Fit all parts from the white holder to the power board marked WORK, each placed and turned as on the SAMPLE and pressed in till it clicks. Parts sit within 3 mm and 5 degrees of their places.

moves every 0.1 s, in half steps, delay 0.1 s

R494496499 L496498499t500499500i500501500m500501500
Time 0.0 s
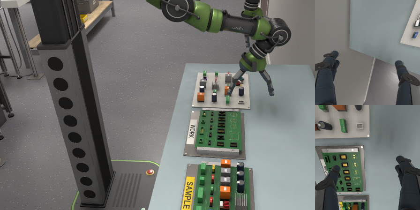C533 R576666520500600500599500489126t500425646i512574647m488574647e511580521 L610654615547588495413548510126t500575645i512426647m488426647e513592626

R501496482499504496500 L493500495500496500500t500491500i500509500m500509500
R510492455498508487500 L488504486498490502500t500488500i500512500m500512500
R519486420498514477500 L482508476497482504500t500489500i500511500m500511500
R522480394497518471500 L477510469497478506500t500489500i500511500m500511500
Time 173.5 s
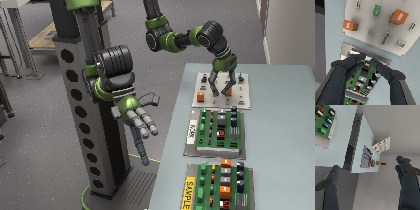C533 R487632408537541416516409462126t500425646i512574647m488574647e443646511 L554675542486599490598515509009t500514645i512488647m488488647e494645611

L564514626493476505500
L563514623495478505500
L563514623495478505500
L563512623495478505500
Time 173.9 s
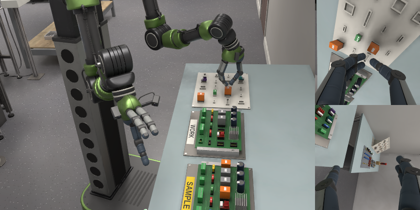C533 R487632408537541416516409462126t500425646i512574647m488574647e443646511 L565677563484597484596519522009t500514645i512488647m488488647e493646619

L562514625493478505500
L563512623493478503500
L563514623493478503500
L561516621495478503500
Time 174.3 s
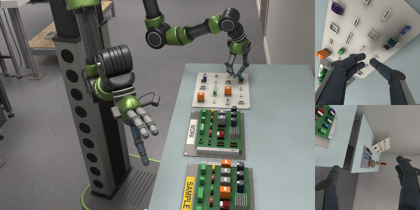C533 R487632408537541416516409462126t500425646i512574647m488574647e443646511 L575679581484596478592523532009t500514645i512488647m488488647e493647623

L554520606495480503500
L542522583497484504500
L525522551
L512516525500496500500
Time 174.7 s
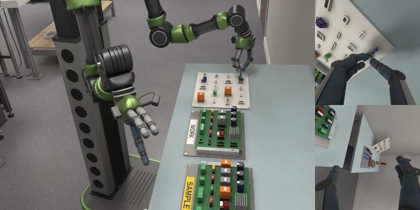C533 R487632408537541416516409462126t500425646i512574647m488574647e443646511 L585683598484595473587526542009t500514645i512488647m488488647e496646625

L501510508
L498504502
hold
hold
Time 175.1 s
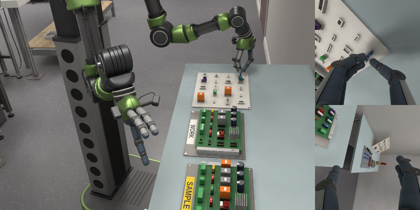C533 R487632408537541416516409462126t500425646i512574647m488574647e443646511 L585685600484595473587526542009t500514645i512488647m488488647e497646626

hold
hold
hold
L498500500
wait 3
L497508504
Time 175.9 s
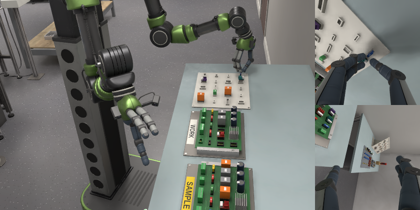C533 R487632408537541416516409462126t500425646i512574647m488574647e443646511 L585685599484595473587526542009t500514645i512488647m488488647e497646626

L499518508500498500500
L499524508
L499522506
L500514502
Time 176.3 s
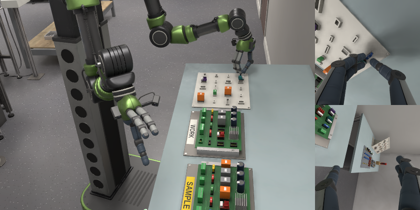C533 R487632408537541416516409462126t500425646i512574647m488574647e443646511 L585688600484595473586526543009t500514645i512488647m488488647e496646626

L498508500
L498504498
L497502495
hold
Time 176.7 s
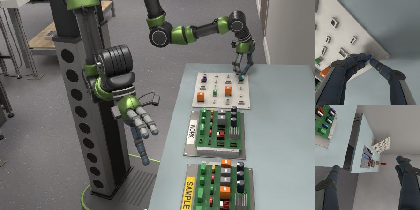C533 R487632408537541416516409462126t500425646i512574647m488574647e443646511 L585690600484595473586526543009t500514645i512488647m488488647e496646626

L498498500
hold
Lt500495500i500506500m500506500
hold
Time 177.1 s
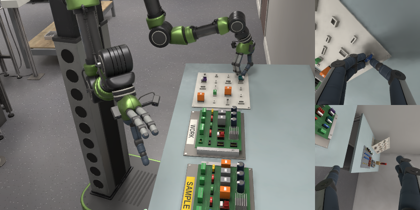C533 R487632408537541416516409462126t500425646i512574647m488574647e443646511 L585690600485595473586526543009t500514645i512488647m488488647e496646626

Lt500495500i500506500m500506500
Lt500495500i500505500m500505500
Lt500497499i500503499m500502499
Li500504497
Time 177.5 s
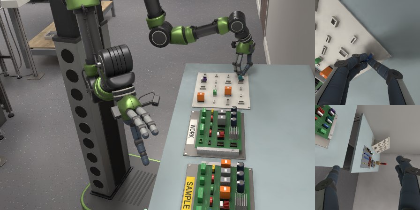C533 R487632408537541416516409462126t500425646i512574647m488574647e443646511 L585690600485595473586526543000t500509646i512492648m488495647e496646626

L498496502t500498498
L498490502i500504498
L498480502i500503499
L500472500
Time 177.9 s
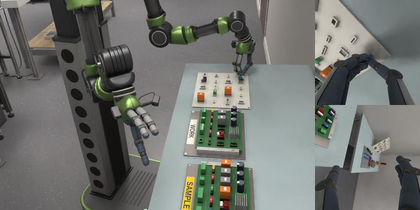C533 R487632408537541416516409462126t500425646i512574647m488574647e443646511 L585689600485595473586526543000t500509645i512492647m488495646e496646626

L493466484
L480464454
L466468420
L455474394
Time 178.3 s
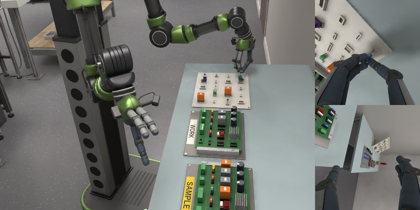C533 R487632408537541416516409463126t500425646i512574647m488574647e443646511 L583683595485595473586526543000t500508645i512492647m488495646e496646625

L449480379
L446482374
L446484372
L446484374
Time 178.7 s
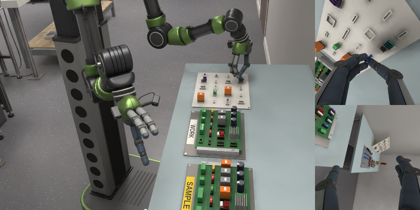C533 R487632408537541416516409462126t500425646i512574647m488574647e443646511 L576680577485595474586526543000t500508645i512492647m488495646e495646622

L446486374
L446484374
L446484372500498500500
L446484372
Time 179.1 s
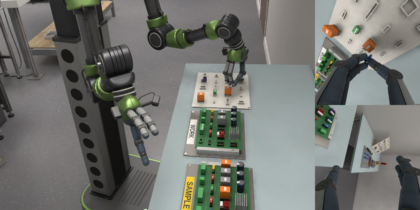C533 R487632408537541416516409462126t500425646i512574647m488574647e443646511 L565677552485595474586526544000t500508645i512492647m488495646e497645613

L446484372
L448484374
L446484374
L448482374
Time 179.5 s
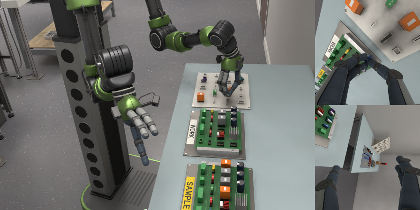C533 R487632408537541416516409462126t500425646i512574647m488574647e443646511 L557675533485596474586525544000t500508645i512492647m488495646e499642604

L446482374
L446482374
L446484374t500499500i500505498
L448484374
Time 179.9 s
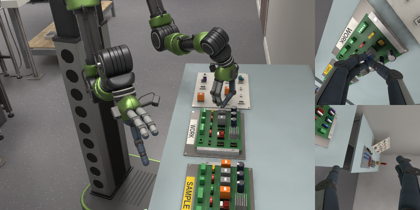C533 R487632408537541416516409462126t500425646i512574647m488574647e443646511 L548673510485595474586525544000t500508645i512492647m488495646e501636590

L448490376
L447504378
L454526396
L467552427
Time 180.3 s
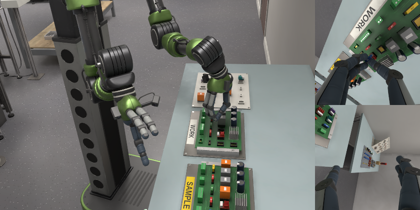C533 R487632408537541416516409462126t500425646i512574647m488574647e443646511 L538672486485596474586525544000t500509645i512492647m488495646e500624571

L481558462498498500500
L492544486
L498524500
hold
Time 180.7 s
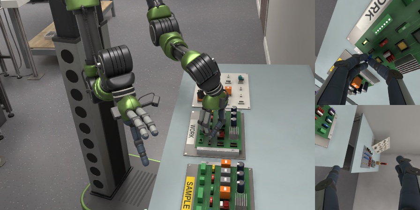C533 R487632408537541416516409462126t500425646i512574647m488574647e443646511 L534680478485596474586525545000t500509645i512492647m488495646e500621567

hold
hold
hold
hold
hold
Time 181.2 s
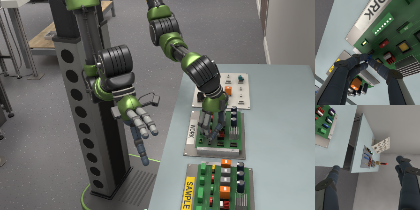C533 R487632408537541416516409462126t500425646i512574647m488574647e443646511 L534681478485595474586525545000t500509645i512492647m488495646e500621567

Lt500498499i500503499
L499496504
hold
hold
hold
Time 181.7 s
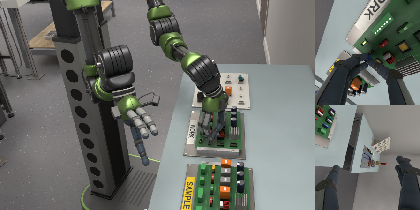C533 R487632408537541416516409462126t500425646i512574647m488574647e443646511 L535681478485595474586525545000t500509645i512492647m488495646e500621567

L501502504504498513500t500497499i500505498m500501499
L501504504506496523500t500492497i500508497m500505498
L503504505506496521500t500487494i500512495m500508496
L501506504504498513500i500513494m500508496
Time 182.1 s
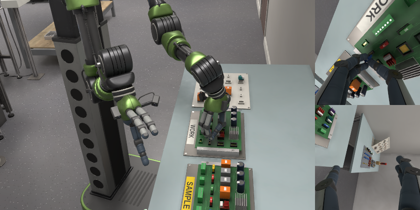C533 R487632408537541416516409462126t500425646i512574647m488574647e443646511 L535682478478594476583531547000t500507645i512492647m488497645e502619566

L499504504t500488494i500514493
L497502504t500490495m500507497
hold
hold
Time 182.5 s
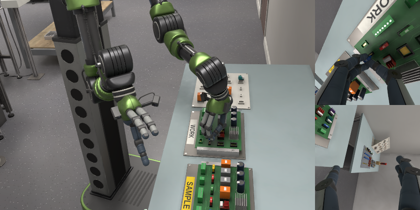C533 R487632408537541416516409462126t500425646i512574647m488574647e443646511 L535683479475594477581534547000t500505644i512493647m488499644e504616564

hold
hold
L500504502499500494500
L497508504498498489500
L497512504
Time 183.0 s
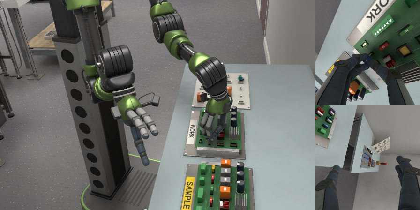C533 R487632408537541416516409462126t500425646i512574647m488574647e443646511 L535684479477595476582531548000t500505644i512493647m488499644e503617565

L497514506
L499518506500500498500
L497520508
L497518506
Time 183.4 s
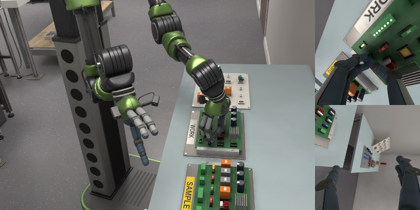C533 R486632408537541416516409462126t500425646i512574647m488574647e443646511 L535686479480595476583530548000t500505643i512493646m488499644e502618565

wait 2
Lt500493497i500515493
hold
L497510506
L499502504
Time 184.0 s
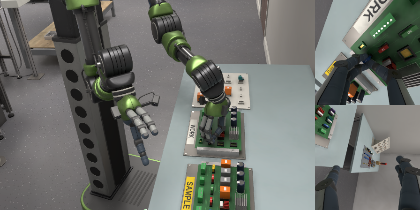C533 R487632408537541416516409462126t500425646i512574647m488574647e443646511 L535686479480595476583530548000t500504643i512493646m488499644e502618565

L500494502
L500492502
L500492502
hold
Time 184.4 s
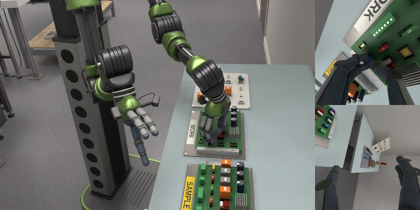C533 R487632408537541416516409462126t500425646i512574647m488574647e443646511 L535686478480595476583530548000t500505644i512493646m488499644e502618565

hold
hold
L499498504
hold
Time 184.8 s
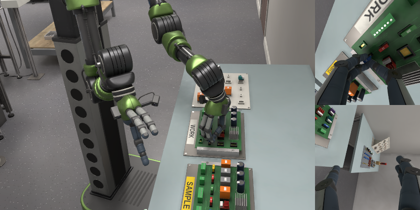C533 R487632408537541416516409462126t500425646i512574647m488574647e443646511 L535685479480595476583530548000t500505644i512493646m488499644e502618565

hold
L499496504
L497494504
L497492504
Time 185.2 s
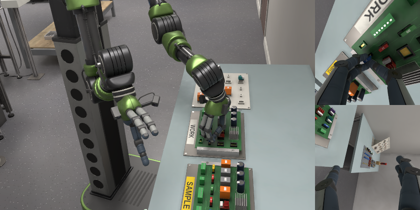C533 R487632408537541416516409462126t500425646i512574647m488574647e443646511 L535685479480595476583530548000t500505644i512493646m488499644e502618565

L498490502
L500488502
L500486502
hold
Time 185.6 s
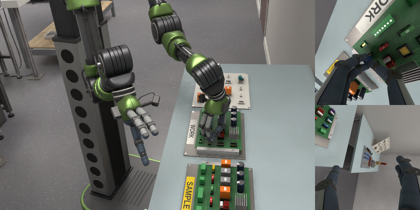C533 R487632408537541416516409462126t500425646i512574647m488574647e443646511 L535684479480595476583530548000t500506644i512493646m488499644e502618565

L499492504
hold
hold
hold
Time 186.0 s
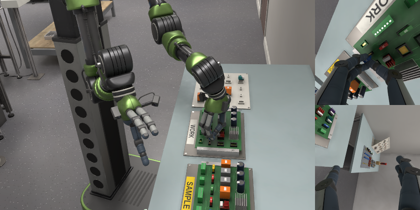C533 R487632408537541416516409462126t500425646i512574647m488574647e443646511 L535682479480595476583530548000t500506644i512493646m488499644e502618565

L498502502500506500500
L496504499500512498500
L496506499t500492497i500515492
L498506502
L499504504500502500500
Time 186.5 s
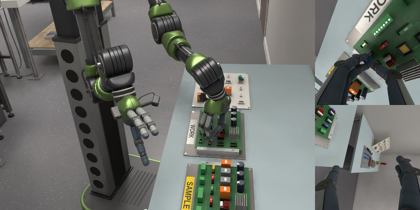C533 R487632408537541416516409462126t500425646i512574647m488574647e443646511 L534683478479595477585529544000t500506644i512494646m488499644e502618565

hold
hold
hold
L499500504499490496500
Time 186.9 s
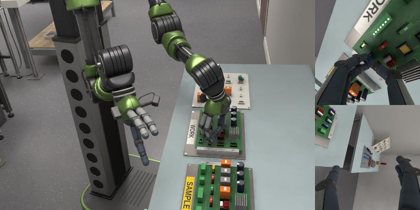C533 R487632408537541416516409462126t500425646i512574647m488574647e443646511 L534684478479595478585529543000t500506644i512494646m488499644e502618565

L499502504498482491500
L497506506498484491500
L497510504
L497516504
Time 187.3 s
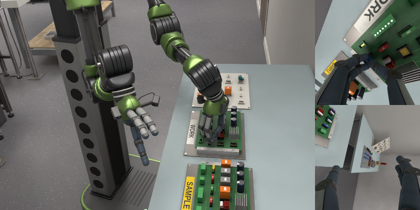C533 R487632408537541416516409462126t500425646i512574647m488574647e443646511 L535685479485596475583526550000t500506644i512494646m488499644e501619566

L497520506
L497518508
hold
hold
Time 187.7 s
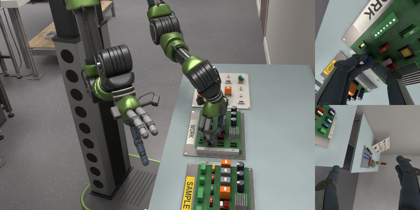C533 R486632408537541416516409462126t500425646i512574647m488574647e443646511 L535686478485595474583526550000t500505644i512493646m488499644e501619565

L499506508
L499496506t500494498i500514494m500505498
hold
L501498504
L501502504
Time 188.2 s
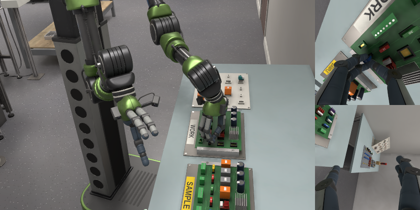C533 R487632408537541416516409462126t500425646i512574647m488574647e443646511 L535686478485596475583526550000t500506644i512494646m488500644e501619566

L499506506m500504498
L499510506
L499514506
hold
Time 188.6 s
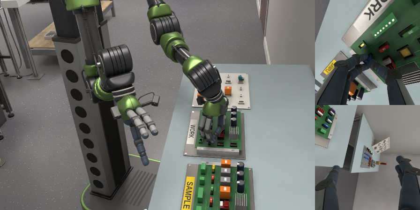C533 R486632408537541416516409462126t500425646i512574647m488574647e443646511 L535686478485596475583526550000t500506644i512494646m488499644e501619566

hold
hold
L499502508t500495498i500513494m500503498
L499496508t500497499i500511495m500502499
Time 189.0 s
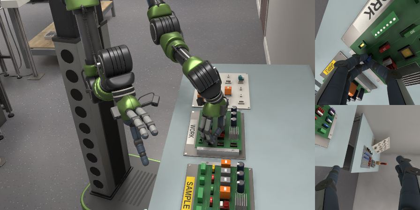C533 R486632408537541416516409462126t500425646i512574647m488574647e443646511 L535686478485596474583526550000t500506644i512493646m488499644e501619565

L499496506500500500500t500498499i500510496m500501499
Lt500498500i500508497m500499500
Lt500498499
L499500506i500507497
